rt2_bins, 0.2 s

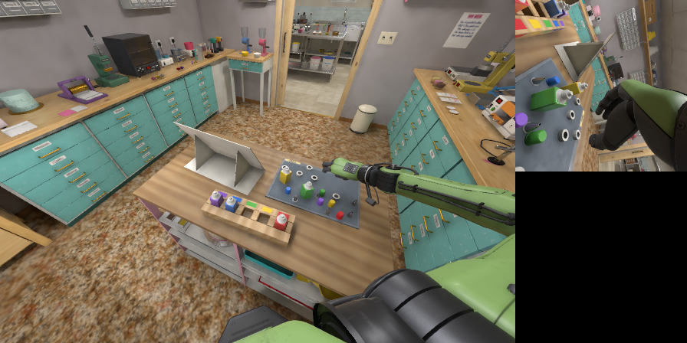R 509 -467 167, 60 -22 -77, 63 72 28, 36, tips 15 20 124, 24 72 125, 6 71 125, -10 40 66. Base. Head -17 46. Camera 127 -25 684, 66 -21 -72, -30 -95 0

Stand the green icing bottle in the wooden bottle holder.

0 134 133 129 137 122 104 160 128 128 128 128 129 128 128 128 128 128 128 128 128 128 128 128 128
